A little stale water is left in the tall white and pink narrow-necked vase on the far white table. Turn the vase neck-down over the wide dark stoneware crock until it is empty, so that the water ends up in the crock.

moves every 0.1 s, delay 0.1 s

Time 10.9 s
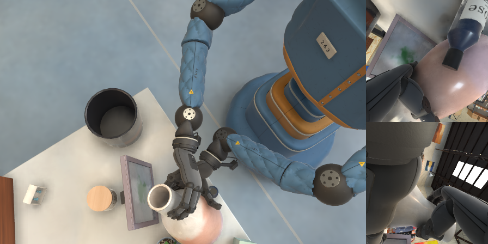C576 R488717257440529425559453434056t517508624i527580625m506580625r484580621e515711384 L500738252491475404590456503096t517536607i532368605m506369607r480369604e582695268

R491479518491508490500 L501479506492507489500i500504503
R494463516492509492500 L502465505494507492500i499505504
R497453514493508493500 L503455504495507493500i499506504
R498451511494506494500 L503454502496505495500i499507505e503466483
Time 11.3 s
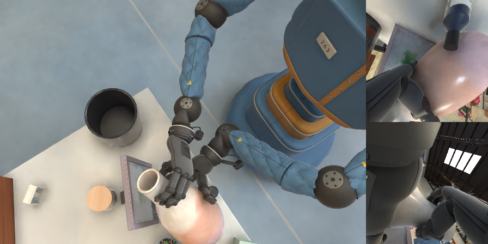C576 R484712264436530429543438435056t517508624i527580625m506580625r484580621e517716390 L498730256477468408582443499096t517536607i532367604m506369607r480369604e582689265

R498455507495504496500 L503458500497502497500e502470489
R499460505 L503463500497501498500e502476492
R499464504497501498500e489479500 L503468499498500498500i499506505
R499470503e492483499 L504474498i499506505
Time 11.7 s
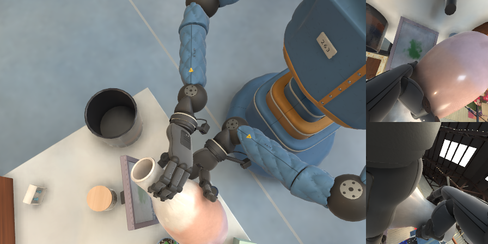C576 R483695267434531431536433435056t517508624i527580625m506580625r484581621e510707393 L497713258469466411578438497096t517536607i532369605m506369607r480369604e583676260

R499475503e495488498 L504479498i499507505
R500484502e498495498 L503488498
Re500499498
hold
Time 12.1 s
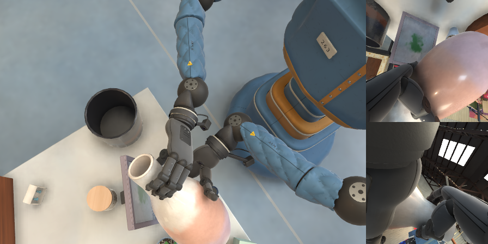C576 R483688267435531431535432436056t516508624i527580625m506580625r484581621e507701393 L497705258469466411578437497096t517536607i532370606m506369607r480369604e583671258

hold
R496492510495500498500 L503494503496499498500
R492492518492499496500 L501491510493498496500
R489492524490498494500 L498489515490497494500
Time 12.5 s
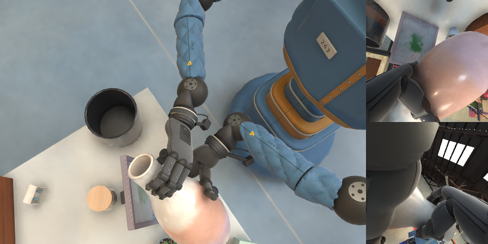C576 R482688268435530430535430437056t517508624i527580625m506580625r484581621e508702394 L497705258469464412577436498096t517536607i532370606m506369607r480369604e583671259

R488493526488498493500 L497489517488496494500
R487496528486498492500 L497489518487496493500e488505522
R486498530484498492500 L496490519486496492500e490511521
R485501530483498491500 L495491520484496491500i499505505e490513524
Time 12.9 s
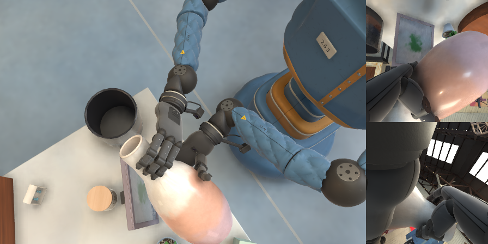C576 R478687278441525423530419450056t516508624i527580625m506580625r484581621e513713401 L494701267468454417571430512096t517536607i532370606m506369607r480369604e577671268

R484505530483499490500t506546489r500494500 L494493520483497491500e491515524
R483513531483499490500 L493501521483497491500i499506505e493522526
R484523531483499490500 L492510521483497491500e495530528
R484530530483500490500 L492515521483498491500i499508505e497534530
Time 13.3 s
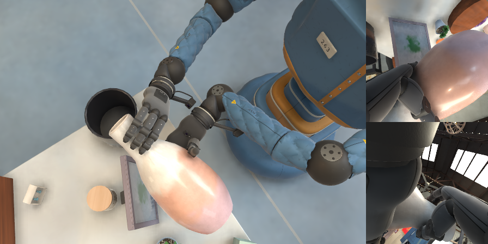C576 R471691291447514417520406472056t516507624i526579625m506580625r484581621e527730401 L490701278464441428560426530096t517536607i532369606m506369607r480369604e573678279

R485532528483500490500 L493516519483498491500e500533530
R488529523483500490500t507546488i498479496r500494499 L494512515483499491500e502527526
R491524517483501489500 L496507510482499491500e504520519
R495514509485501489500 L498498504483500491500e503511507
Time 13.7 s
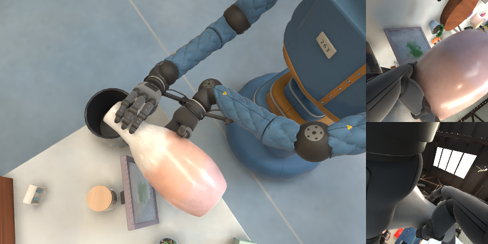C576 R464706302449500414508400495056t516507624i526579624m506580625r484581621e541739396 L484709288456431442550428547096t517536607i532370606m506369607r480369604e573692292

R498507504487501490500 L500492500485500491500e502506496
R499502502488501491500 L500488498487500492500e501503493
R499501502489501492500 L500487498488500493500e501503492
R499499501491501493500 L500487498489500495500e502501493
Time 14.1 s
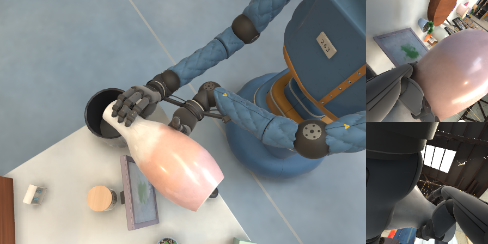C576 R462711305447491416495401514056t515507624i526579624m506580625r484581621e547740389 L482709291446428456542432561096t517536607i532370606m506369607r480369604e574696293

R499499501492501493500 L500488499490500495500t500501499e501500494
R500498500492501493500t508546488r500494499 L499487499491500495500e500499494
R500498500492501493500 L499486499491500496500e500498494
R500497500492500494500e501497493 L499486499491500496500e500498494
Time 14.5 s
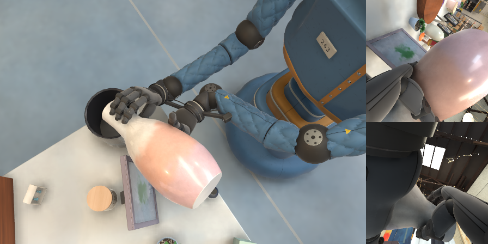C576 R461712306445486418487404525056t515507624i526579624m506580625r484581621e550740384 L481707292440428465537436568096t517537606i532370606m506369607r480369604e574697291

R500497501493501494500 L498486500491501495500e501499494
R500497501493501494500e501497494 L498488501491501495500
R500498501493501494500 L498489501491501495500
R499498502493501494500 L497488502492501495500e500498496
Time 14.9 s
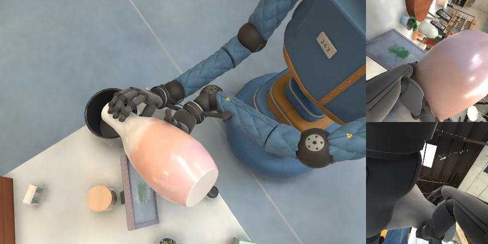C576 R460712306443482420480409535056t516507624i526579624m506580625r484581621e551740382 L479704292435429473533441574096t517537606i532370606m506369607r480369604e575696288

R499498502493501493500e501498494 L497488503492500495500t501501500e500500498
R500498502493500494500 L497490504492501495500e500499499
R499498503493500494500t509546488r499494499 L496490505491501495500e500498499
R499498502493501493500e501499494 L495489504491501494500t500501499e500500498
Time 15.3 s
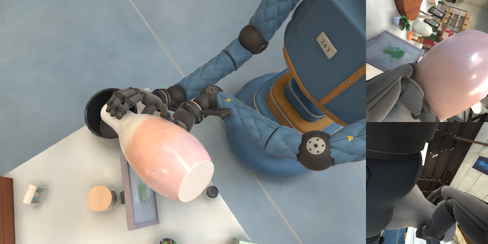C576 R459712308440478423474414544056t516507624i526579624m506580625r484581621e552739380 L477701294429432481530446579096t517537607i532370606m506369607r480369604e575696287

R499499502492501492500 L494488505491501493500e501501498
R498499503491501492500e501497495 L492488507489502492500t500502498e500500499
R497500505489502491500e500497494 L490488510488503491500e500499501
R496500506488502489500e502497492 L488487512487503490500e499498503
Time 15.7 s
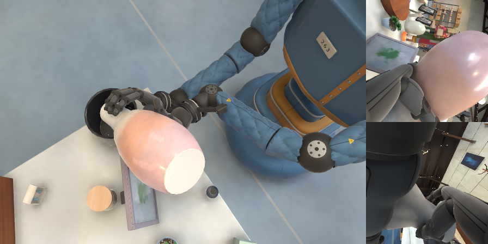C576 R457713309437476427466423554056t516507624i526579624m506580625r484581621e553739378 L473698296422438490526453584096t517537606i532370606m506369607r480369604e575696286

R495499506488501488500e503497491 L487486513486502490500e498497505
R496498506489501489500e502497492 L487487514487502490500e497498506
R496497505489502490500e501497492 L488489513489502490500t500501499e498498507
R497496504491501492500e500497494 L490491511490502492500
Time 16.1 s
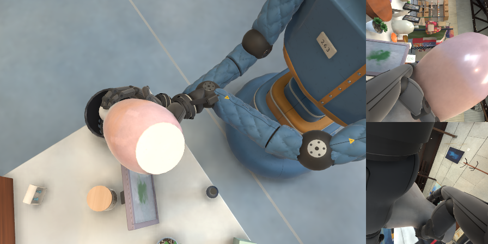C576 R453714312430474433457440568056t517507624i527579624m506580625r484580621e554738376 L467695302414450502523465591096t517537606i532371607m506369607r480369604e575696287

R498495503493501494500e499498496 L491492510491502493500i499505504
R499495503494501495500e498498497 L493493508493502494500
R500495501495500496500e498497497 L495494506495501496500i499505503
L498496503497501498500
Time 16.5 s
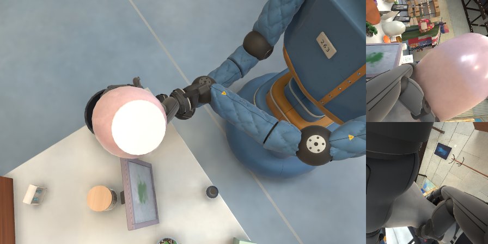C576 R451715315426474438453453575056t517508624i527580625m506580625r484580621e555738375 L462693307409460510522473594096t517537606i532371607m506369607r480369604e574693289

L501496502498501499500i500504502
hold
R503493499
Rt508546488r499494500 Li500503503
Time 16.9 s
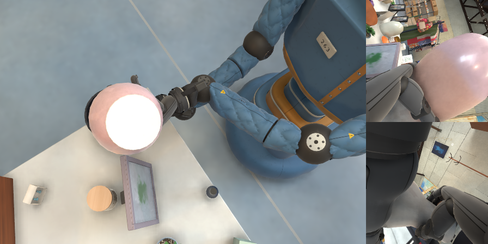C576 R450715315425475438452456576056t517508624i527580625m506580625r484580621e555738375 L461693307408462511522475594096t517537606i532372607m506369607r480369604e573693290

Rr499494500
Rr499494500 Li500503503
Rr499494499 L502497500
hold
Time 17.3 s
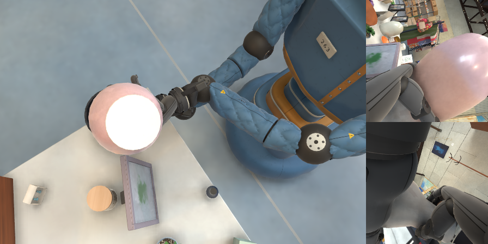C576 R450715315425475438452456576056t518508624i527580625m506580625r484580621e555738375 L461693308408462511522475594096t517537606i532370606m506369607r480369604e573693290

R503493498
hold
hold
Li500504502
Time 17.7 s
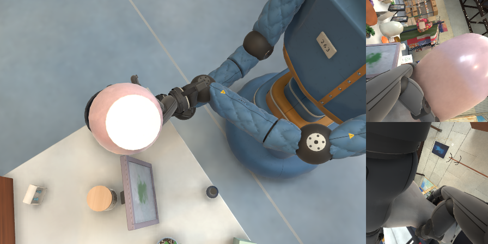C576 R450716315425475438452456576056t518508624i527580625m506580625r484580621e555738375 L461693307408462511522475594096t517537606i532370606m506369607r480369604e573693290

hold
hold
hold
hold
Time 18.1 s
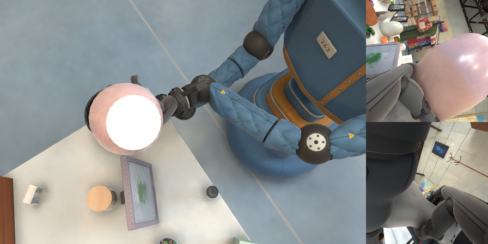C576 R450716315425475438452456576056t518508624i527580625m506580625r484580621e555738375 L461693307408462511522475594096t517537606i532371606m506369607r480369604e573693290

hold
Li500502502
hold
Li500502503
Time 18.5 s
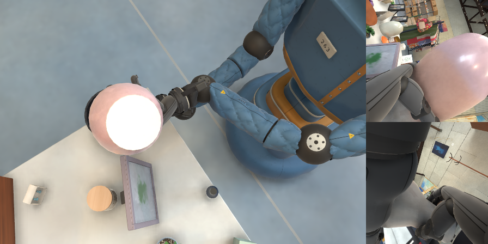C576 R450716315425475438452456576056t518508624i527580625m506580625r484580621e555738375 L461693307408462511522475594096t517537606i532371606m506369607r480369604e573693290

hold
L502497500500500500500
R505492497502499503500t507546488m500486496r499494499 L505499497502500502500i499505503
R507492495505499505500r499494499 L510501494505499505500
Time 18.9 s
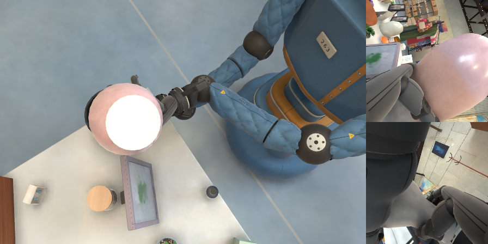C576 R450716315425475438452456576056t518508624i527580625m506580625r484580621e555738375 L461693307408462511522475594096t517537606i532369606m506369607r480369604e573693290

R509492493507498507500i499478496r499494499e487500512 L513503490507499507500
R510492492509498509500t507546488i499479496r499494499e482500517 L515503488509499509500
R510492492511498511500i499479496r499494499e481499517 L516505487511498510500
R511492491513497512500i499479496r499494499 L517506487512498511500
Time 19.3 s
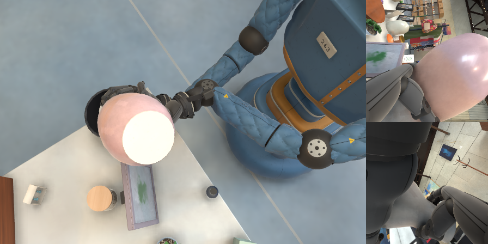C576 R453715313429475434456444570056t517508624i527580625m506580624r484580621e551739380 L466694303412452505523467592096t517537606i532370606m506369607r480369604e575696287

R511492491514497512500i499479496r499494499 L518507487512498512500
R511492492514497512500i499479496r499494499 L518507487513497512500
R511492493514497512500i499479496r499494499 L516508489514497512500
R510493493514497512500i499479496r499494499 L515508490514498512500t499500500
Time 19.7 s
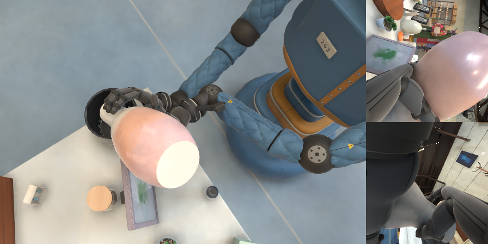C576 R456714309436477427465424555056t516508624i527579625m506580624r484581621e545739387 L473698297422438491526454585096t517537606i532369605m506369607r480369604e578702286

R509494494513497512500i499479496r499494499 L514508492513498512500i499505504
R509495495513498511500i499479496r499494499 L512508493513497512500
R508494497514498510500i499479496r499494499 L510508495514498512500
R507494497514498510500t509546488i499479496r499494499 L510508496514498512500i499507505
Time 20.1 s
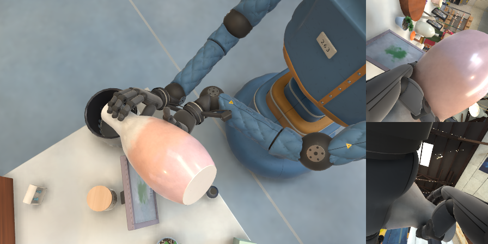C576 R460712306443482420480409535056t516508624i527579625m506580624r484581621e539738394 L479704292434429474533442575096t517537606i532369605m506369607r480369604e579707289

R507493497514498510500i499479496r499494500 L509507497515498511500
R506492498514499509500i499479496r499494500 L507505497515498510500
R506488497514499509500i499479496r499494499 L506501496514499510500
R507484494514500509500i499479496r499494499 L507496494514499510500i499507505
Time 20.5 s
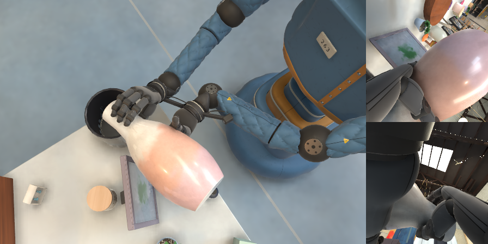C576 R462711305447492415496401512056t516508624i527579625m506580624r484581621e534736403 L483709290448427455542432561096t517537606i532369605m506369607r480369604e580710294

R510475488515500508500i499479496r499494499 L509488488515499510500t500501499e498493488
R513467482515500508500t509546488i499479496r499494499 L511480482516500510500i499508506e497486474
R515461476514501508500i499479496r499494499 L513473477515500509500e499482466
R517461472514502507500i499479496r499494499 L514473474515501509500e501482464
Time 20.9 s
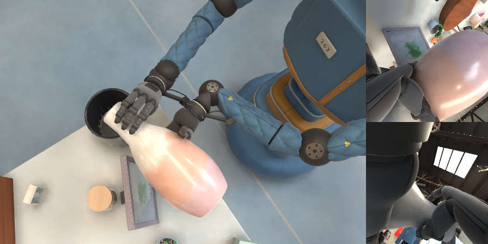C576 R466702300448505415511401488056t516508624i527580625m506580624r484581621e528731408 L486707285459433438553427544096t517537606i532369605m506369607r480369604e580708289

R518467471515502507500i499479496r499494499 L514479473515501509500e504486466
R517475471515502508500i499479496r499494500 L513487474515501509500e506488470
R516483471514503508500i499479496r499494500 L512495475515502509500t501500500i499509506e510494473
R516489470514503508500i499479496r499494500 L511500474515502509500t501500500i499509507
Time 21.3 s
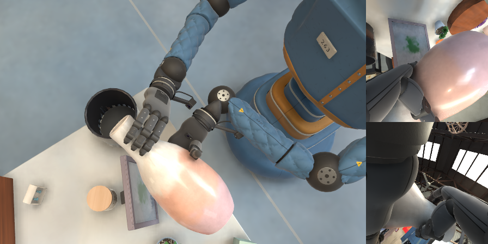C576 R473689287444518419524410464056t517508624i527580625m506580624r484581621e521724403 L492700273466445424563427525096t517537606i532369605m506369607r480369604e582702274

R517497468514503508500i499479496r499494499 L511509473515503509500t501500500i499509507
R516504468513504508500i499478496r499494499 L511516472515503510500t499500500
R514517471512503507500i499478496r499494499 L510527476514502509500t499500500i499510506
R511528477510502507500i499478496r499494499 L508537481511501508500
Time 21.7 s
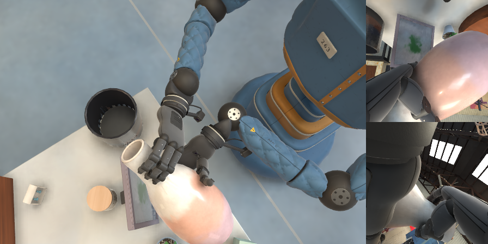C576 R480689273437528427533425443056t519508624i527580625m506580624r484580621e518718393 L496705262469459414574433505096t517537606i532369606m506369607r480369604e590705264

R507534486506500506500t505546488i499478496r499495500 L506544488507499506500
R503535492503498504500i499477496r499495500 L504544493505497505500i499507505
R500533494502496504500t503545488i499477496r499495500 L502541497504495505500
R500528493503494505500i499477496r499494499 L501537497504493505500i499506504e495511520
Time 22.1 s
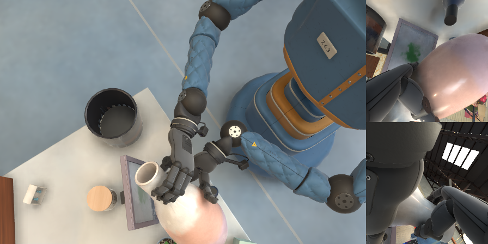C576 R484705265434530431540437434056t520508624i527580625m506580624r484580621e520720389 L498723256473468409581442497096t517537606i532372607m506369607r480369604e595713264

R502519491504492507500i499477496r499494499 L502529495505493507500e493507520
R504510489504492508500i499477495r499494499 L504521493506492508500e495506517
R509498488505494509500t503545488i499477495r499495500 L508510492507493509500
R515490487505496509500i499477495r499495500 L512502492507495510500i499506504
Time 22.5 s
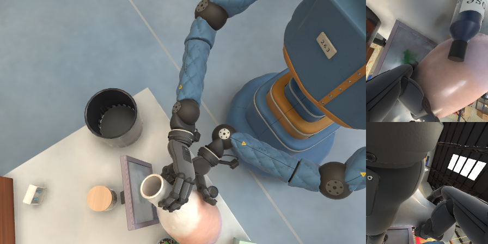C576 R485717260439529426554448435056t520508624i527580625m506580624r484580621e517715387 L498736254487472405587451502096t517537606i532371607m506369607r480369604e593717273

R520486486505498510500i499477495r499495500 L515498491507497511500
R523488486506498511500i499477496r499494499 L517500490507498511500
R525489486506499511500i499477496r499494499 L518502490506499511500i499504503
R526491485505499511500t501545489i499477496r499494499 L519503490506499511500
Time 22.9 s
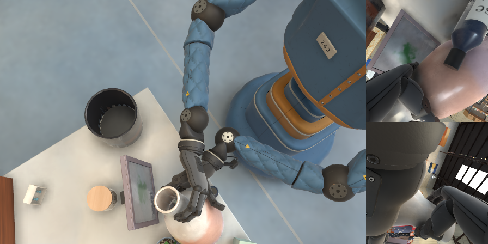C576 R494715254438526426565464433056t520508624i527580625m506580624r485579621e514708382 L503737251495481402594467502096t517537606i532373608m506369607r480369604e596720270

R527494484505499511500t501545488i499477495r499495500 L520504489507499511500i500502502
R528496485506500511500i499477495r499495500 L520506490507499511500i500501501
R526498486506500511500t501545488i499477495r499494499 L518506491506499509500i500501501
R523499488505500509500i499477496r499494499 L516505492505499508500i500501500
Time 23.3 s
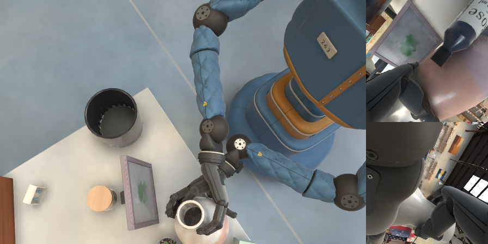C576 R505714247434522428570483431056t520508624i527581625m506580624r484580621e516705375 L510738246498491400599485499096t517537606i531373609m506369607r480369604e604723264

R518500490504500508500 L513503494504500508500i500499500
R515500492503500507500t500545489i499477496r499494499 L511503495503500506500i500499499
R512499494503500505500i499477496r499494499 L508502497502500504500
R509500496502500503500t500536493i499481497m500489498r499495500 L506501498502500503500i500500499
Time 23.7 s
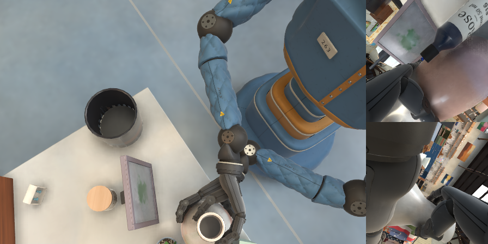C576 R514715242432518429571496430056t519508624i527581625m506580624r484580621e519703369 L516740243499498400600497499096t517537606i532371608m506369607r480369604e610725261

R505499499501500502500t500514499i500493499m500495499r500498500 L504499500501500502500
Rt501500500i500501500m500501500r500501500 Li500499500
Rt501499500i500501500
Rt500499500i500502500m500502500r500502500
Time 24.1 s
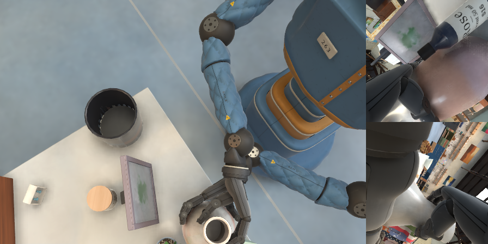C576 R516715241431517430571500430058t519507624i527582625m506581624r484580621e519702367 L518741242499500400600500499096t517537606i532371606m506369607r480369604e612726260

Rt500499500i500502500m500502500r500502500
Rt500496500i500504500m500505500r500505500
Rt499493499i501510500m500510500r499510500
Rt498490500i501514500m500514500r499514500
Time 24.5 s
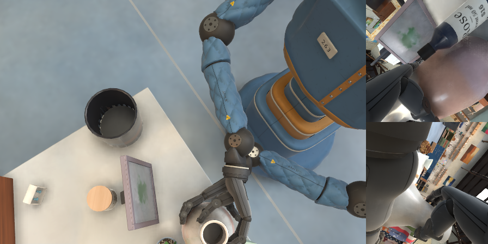C576 R516715241431517430571500430064t519505624i527585625m506584624r484583621e519702367 L518741242499500400600500499096t517537606i532370606m506369607r480369604e612726260

Rt498491500i501512500m500512500r499512500 Li500501500
Rt498495500i501505500m500506500
Rt499499500m500502500 Li500501500
hold
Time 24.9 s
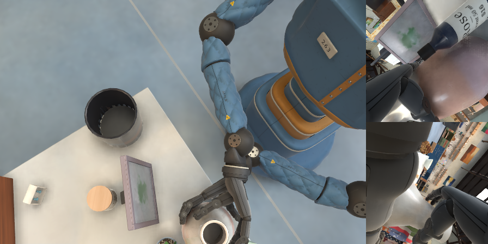C576 R516715241431517430571500430089t517494624i528599625m506598625r483598621e519702367 L517741242499500400600500499096t517537606i532370606m506369607r480369604e612726260

hold
R507497508t500495499i501505499m500506500r499506500 L503498509
R514495515t500493498i501508498m500509500r499507500 L507498519
R519492521r499507500 L511498528
